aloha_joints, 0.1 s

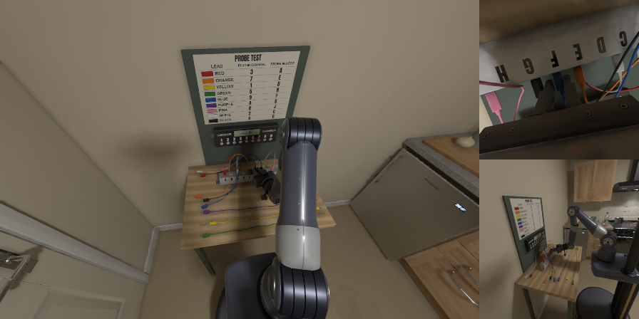R joints 14 60 110 152 64 5, 587 -29 942, 93 21 -30, -22 98 0, 18. Torso joints 581. Base. Head -8 45. Camera 22 142 1610, 70 -10 -71, -14 -99 0
[0.237, 1.043, 1.926, 2.648, 1.114, 0.089, 0.16, 0.581, 0.000, 0.000, 0.000, -0.138, 0.786]

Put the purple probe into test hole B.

[0.236, 1.036, 1.932, 2.649, 1.109, 0.090, 0.24, 0.581, 0.000, 0.000, 0.000, -0.137, 0.787]
